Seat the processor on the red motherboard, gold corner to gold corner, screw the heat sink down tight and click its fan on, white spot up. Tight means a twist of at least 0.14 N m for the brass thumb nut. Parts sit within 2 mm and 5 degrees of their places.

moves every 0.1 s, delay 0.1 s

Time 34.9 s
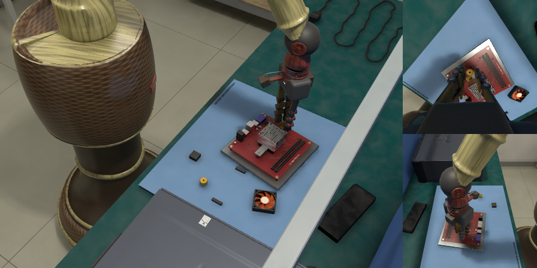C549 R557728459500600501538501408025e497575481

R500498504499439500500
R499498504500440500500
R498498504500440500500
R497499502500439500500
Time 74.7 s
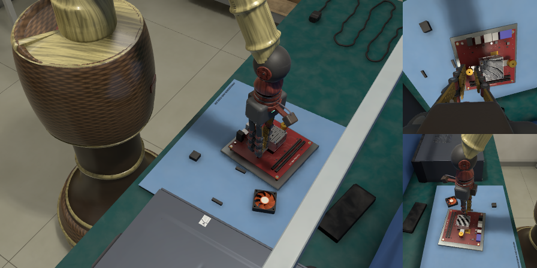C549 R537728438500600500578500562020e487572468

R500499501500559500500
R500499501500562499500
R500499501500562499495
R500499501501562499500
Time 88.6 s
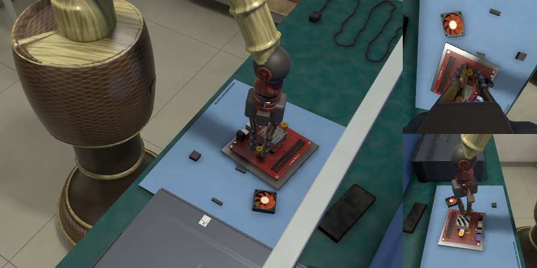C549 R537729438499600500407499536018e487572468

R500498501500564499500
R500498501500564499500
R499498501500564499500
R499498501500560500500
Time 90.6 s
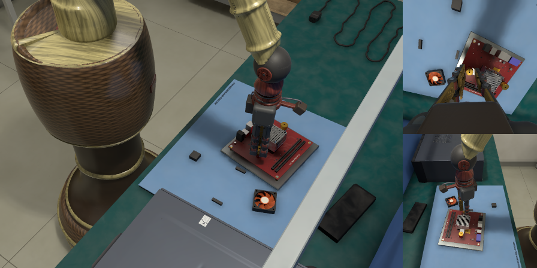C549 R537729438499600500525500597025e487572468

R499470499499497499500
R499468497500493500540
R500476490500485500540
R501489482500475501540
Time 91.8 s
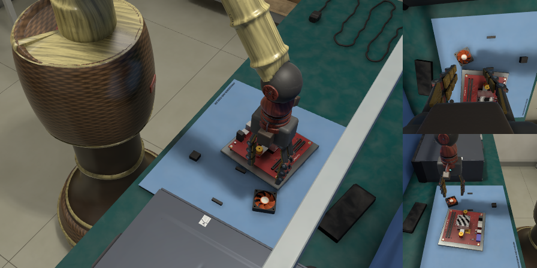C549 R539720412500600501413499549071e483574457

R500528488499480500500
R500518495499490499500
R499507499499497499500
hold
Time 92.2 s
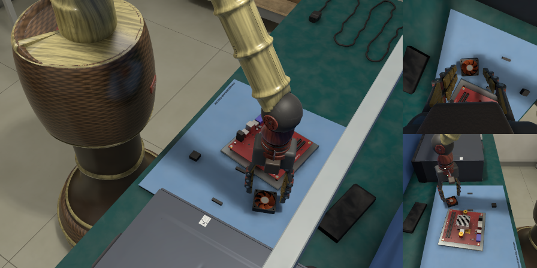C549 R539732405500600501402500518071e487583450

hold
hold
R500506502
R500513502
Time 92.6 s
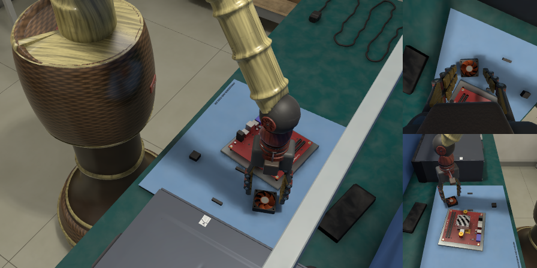C549 R539733405500600500402500518071e487584450

R500516502
R500513501
R499508501
R499504501500500500478
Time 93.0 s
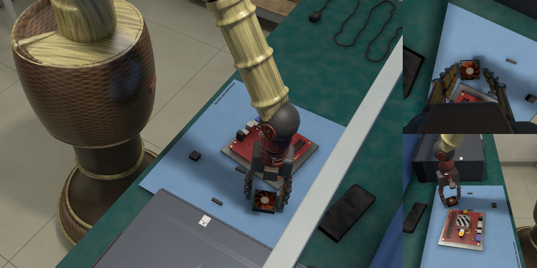C549 R539739405500600500402500518071e489588449

R499501501
hold
R500499501
Re507498496
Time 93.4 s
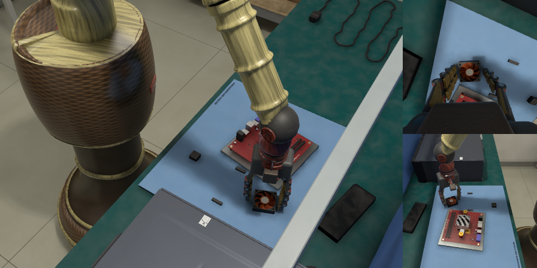C549 R539741405500600500402500518071e489589448

hold
R499498501
hold
hold
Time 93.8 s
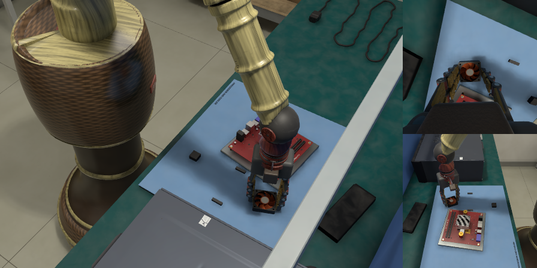C549 R539741405500600500402500518057e490589448

hold
R499490501
R499480501
R500465501
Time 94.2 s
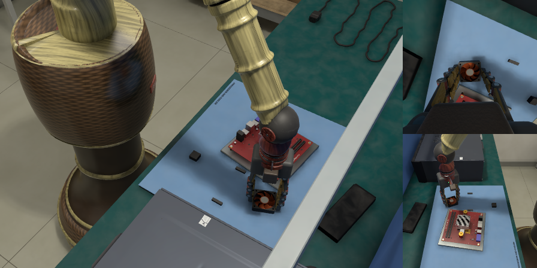C549 R539739405500600500402500518057e489586449

R500455503
R501449509500503500500
R502449518500506500500
R504454531500511500500
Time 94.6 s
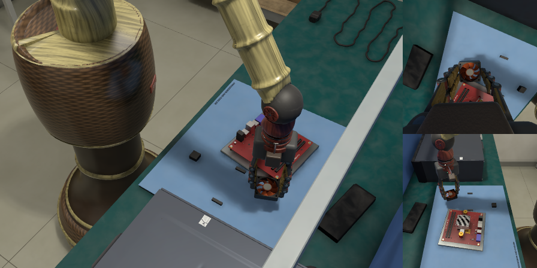C549 R539724406500600500402500519057e485577453

R507461542500515500500
R508476553501518501500
R510489559501520501500
R509498559501521500500
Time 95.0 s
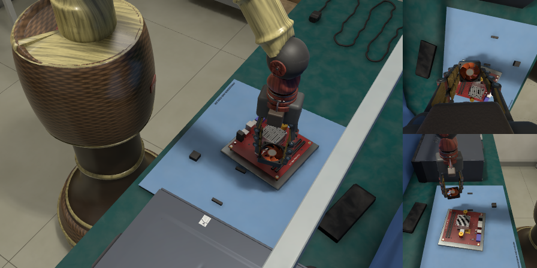C549 R543708425500600499409500542057e482563468

R509498553501519499500
R506499543501515499500
R504500532501511500500
R502505519501507500500
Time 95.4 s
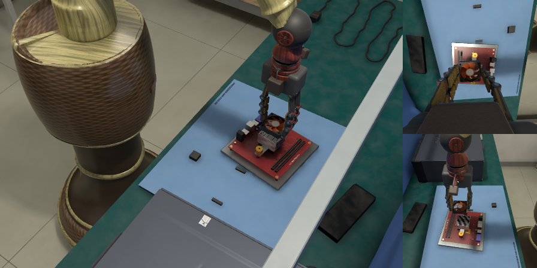C549 R546708443500600499421501561057e483561476

R501508509
R500507503501501500500
Re507501498
hold
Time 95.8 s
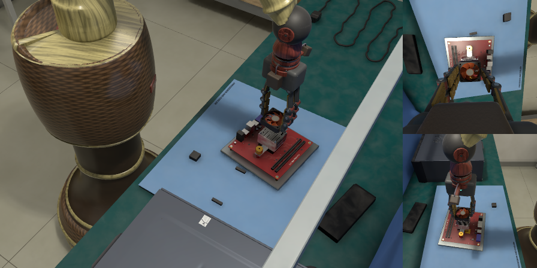C549 R547712449499600500425500566057e485562478

hold
R499504501
R499512501
R499518501
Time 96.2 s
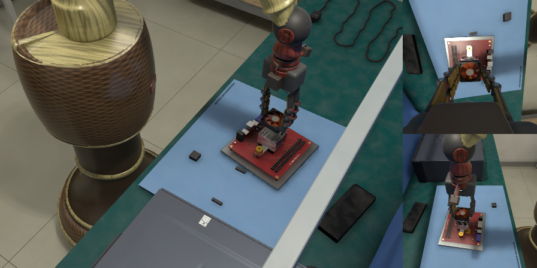C549 R547713449500600500425500566057e486563477

R499518500
R499514500
R498510501
R499506501
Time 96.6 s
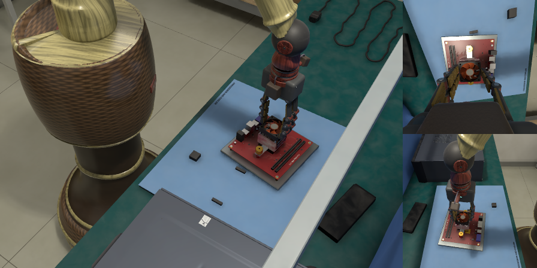C549 R547720449499600500425499566057e489567476

R499504501
R499502500
hold
hold
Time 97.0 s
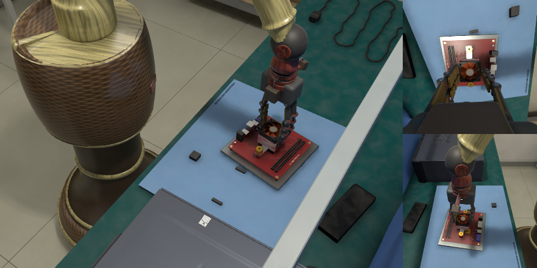C549 R547722449500600500425500566057e490568476

R499500501500500500510
R499500501500500500507
hold
hold
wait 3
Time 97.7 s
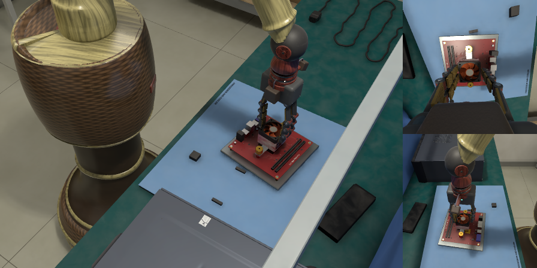C549 R547722449499600500425499566064e490569475

hold
R499494500
R499488500
R499486500
R499490501
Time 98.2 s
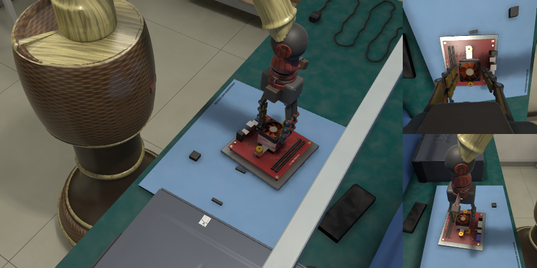C549 R547721449499600500425499566064e489567476

hold
R500498501
R499498500500500500468
R499498500
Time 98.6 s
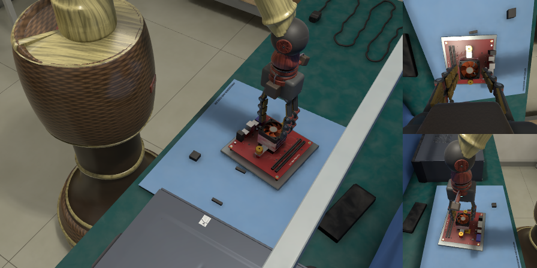C549 R547718449500600500425500566064e488566476

hold
hold
hold
hold
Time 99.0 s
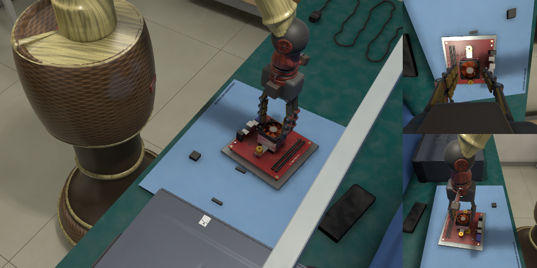C549 R547718449500600500425500566061e488566476

hold
hold
hold
hold
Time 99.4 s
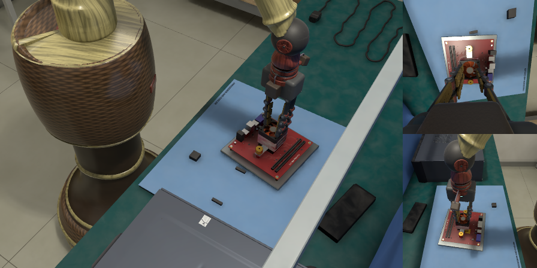C549 R547718449500600500425500566032e488566476

R499500501
R499506501
R499512501
R499515500
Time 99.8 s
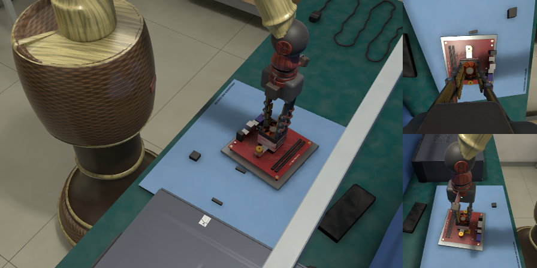C549 R547720449500600500425500566032e489567476

R499519500
R499522500
R499523500
R499524501
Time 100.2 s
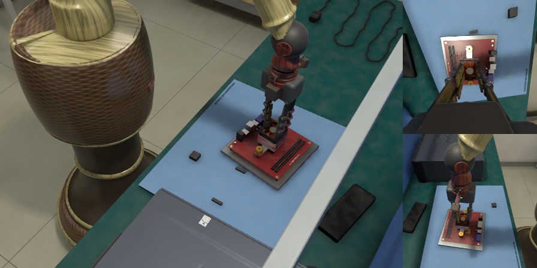C549 R547720449499600500425499566033e490568475

R498523501
R502501499500500500500
hold
hold
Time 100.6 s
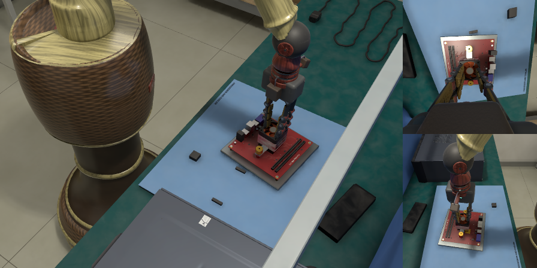C549 R548720448499600501425499566032e490568475

R496501501
hold
R497500501
R497499501
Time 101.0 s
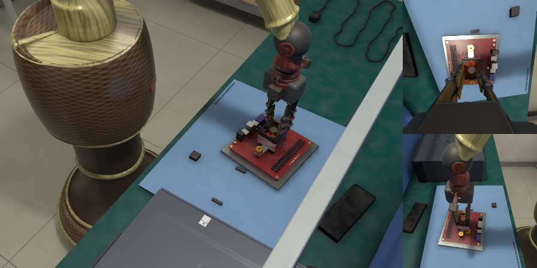C549 R548720448500600500425500566032e490568476

hold
R495497502
R493496503500500500532
R494495502
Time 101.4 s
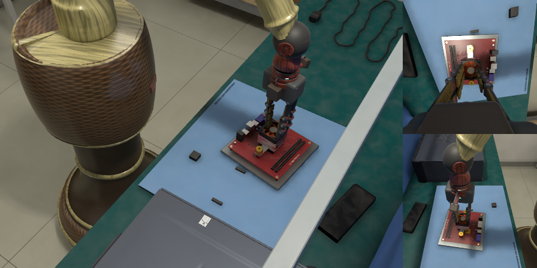C549 R547720449499600500425499566032e489567476

hold
R499498500
hold
hold
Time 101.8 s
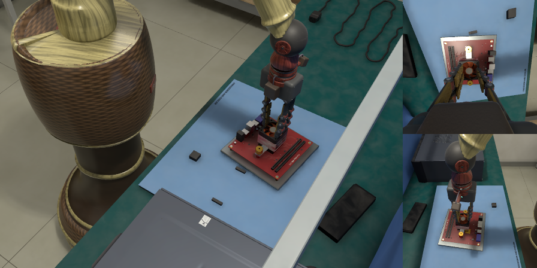C549 R546719449500600500425499566043e489567476

hold
hold
hold
hold
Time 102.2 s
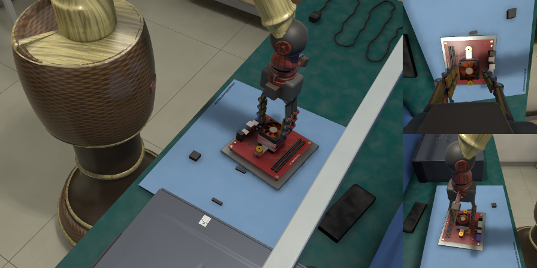C549 R546719449500600500425499566064e488566476

hold
R499503501
R499508501
R499507501
R500502500
hold
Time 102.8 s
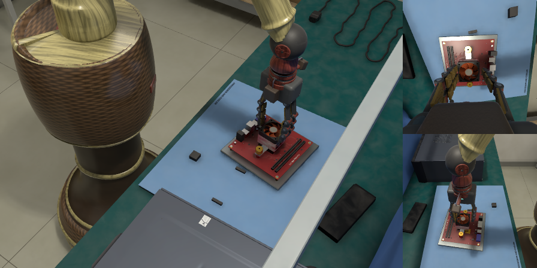C549 R546722449499600500425499566064e490568476

R498499500500500500487
hold
hold
hold
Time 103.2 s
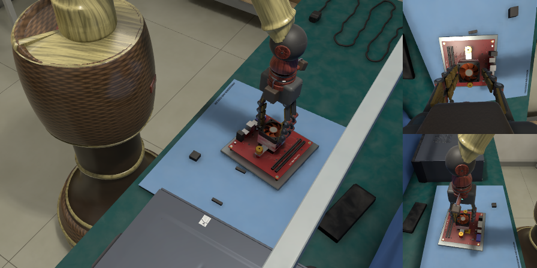C549 R546722449499600500425499566064e490568475

hold
R498498502
hold
R498498502500500500492
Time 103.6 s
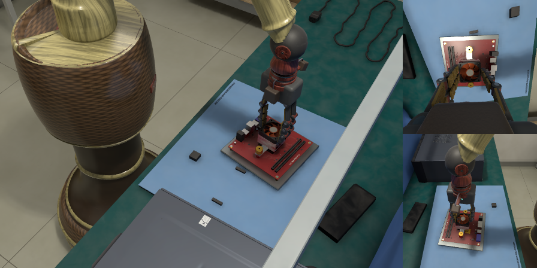C549 R547722448500600500425500566057e490568475

hold
R498497502
R498496502
hold
hold
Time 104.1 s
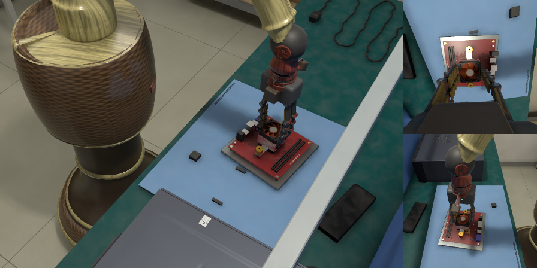C549 R547722448500600500425500566057e490568475

hold
hold
R498496502500500500510
R498496502500500500509
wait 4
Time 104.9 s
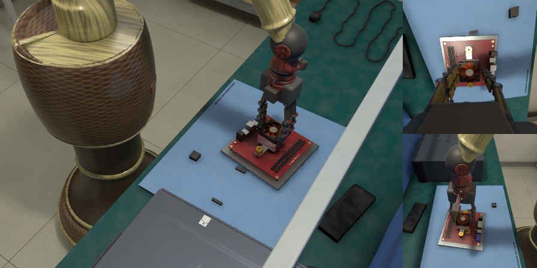C549 R546722449500600500425500566064e489568476

hold
hold
R500496500
R499489501
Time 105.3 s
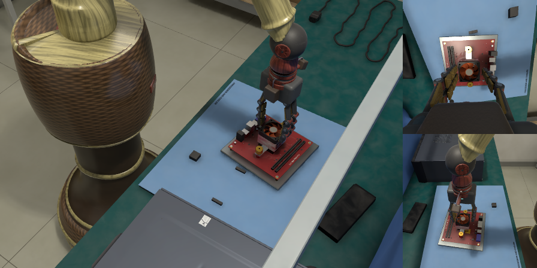C549 R546722449499600500425500566066e490568476

R498478501500500500534
R497466501
R495457502
R491451504
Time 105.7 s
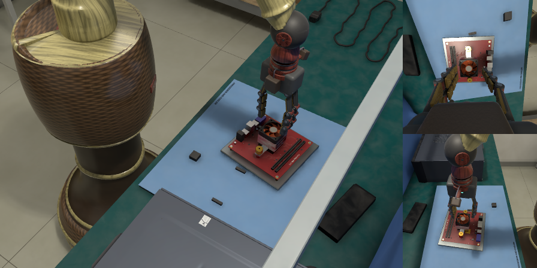C549 R546712449500600500425500566066e486563477

R488454506
R487463507
R489477506
R494489503
